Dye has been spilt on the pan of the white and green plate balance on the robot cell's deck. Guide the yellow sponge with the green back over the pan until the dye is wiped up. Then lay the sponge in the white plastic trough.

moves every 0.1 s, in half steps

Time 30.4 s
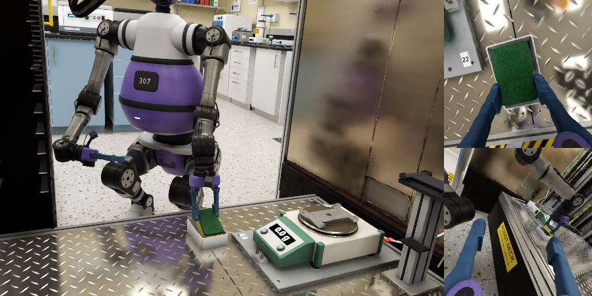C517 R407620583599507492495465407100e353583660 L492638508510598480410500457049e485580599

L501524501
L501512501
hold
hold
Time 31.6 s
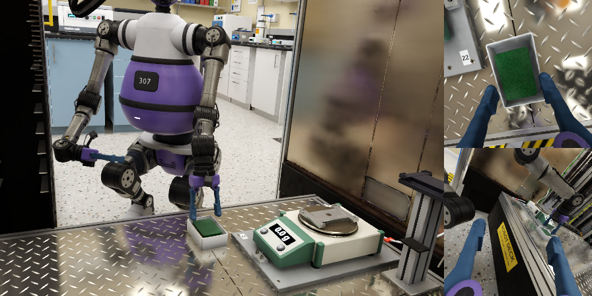C517 R407621583599507492495465407100e353583660 L492636509510597480410500457068e485580600

L492446518500500500522
L488440528
L482434536
L478432542
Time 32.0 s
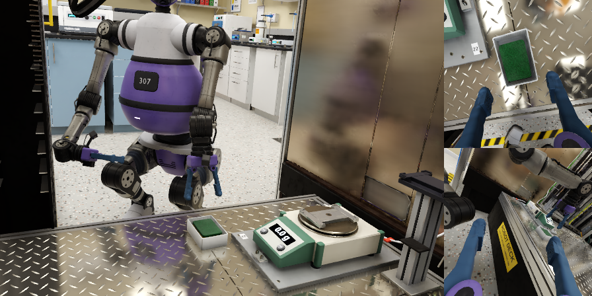C517 R407621583599507492495465407100e353583660 L489621516510597479410500457090e482582605

L480440543
L483450538
L488462528
L491474517e486500505
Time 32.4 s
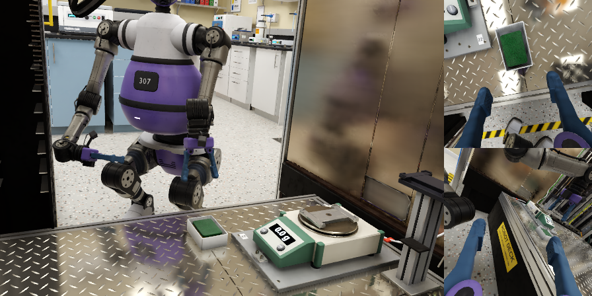C517 R407620583599507492495465407100e353583660 L485611523510597479410500457090e479584610

L495488510
L498496504
hold
hold
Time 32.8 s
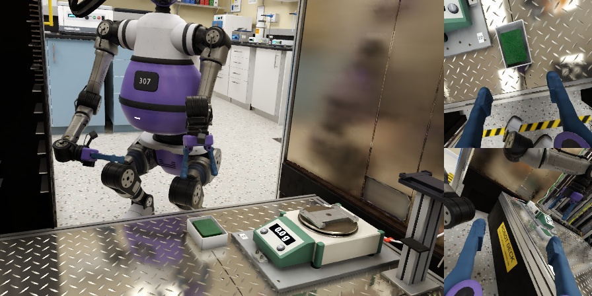C517 R407621583599507492495465407100e353584660 L485610524510597480410500457090e478584610

hold
hold
hold
hold
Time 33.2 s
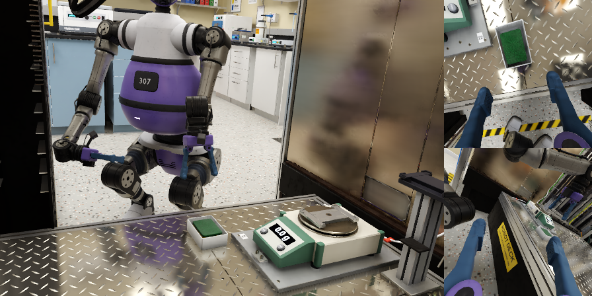C517 R407621583599507492495465407100e353584660 L485610524510597480410500457090e478584610

hold
hold
hold
hold
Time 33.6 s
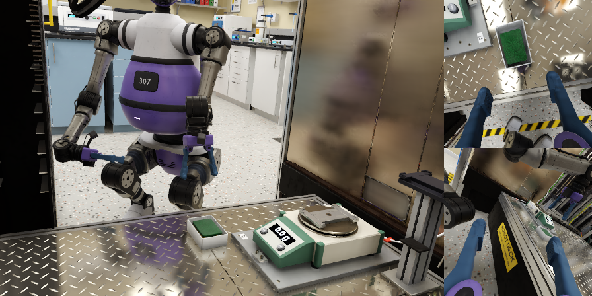C517 R407621583599507492495465407100e353584660 L485610524510597480410500457090e478584610

hold
hold
hold
hold
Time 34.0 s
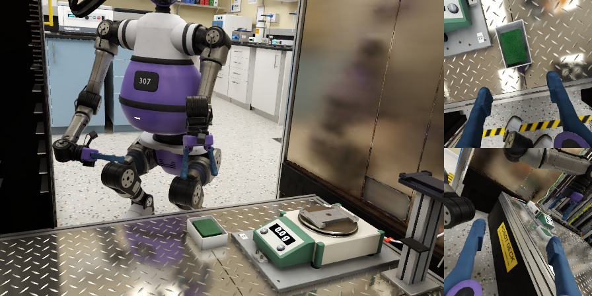C517 R407621583599507492495465407100e353584660 L485610524510597480410500457090e478584610

done
